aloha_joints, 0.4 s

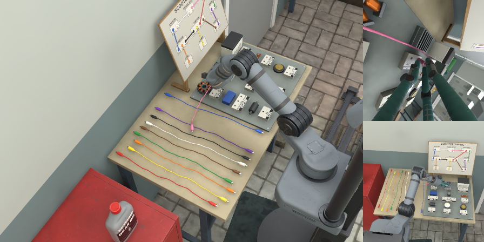R joints 29 -16 55 98 -108 53 160, 638 -391 51, 19 -77 -61, 92 -6 38, 19. Torso joints 771. Base. Camera 2 911 1653, 34 -46 -82, -85 -52 -6
[0.505, -0.282, 0.965, 1.706, -1.879, 0.924, 2.786, 0.15, 0.771, 0.000, 0.000, 0.000]

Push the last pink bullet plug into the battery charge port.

[0.499, -0.297, 0.932, 1.749, -1.872, 0.936, 2.795, 0.15, 0.771, 0.000, 0.000, 0.000]
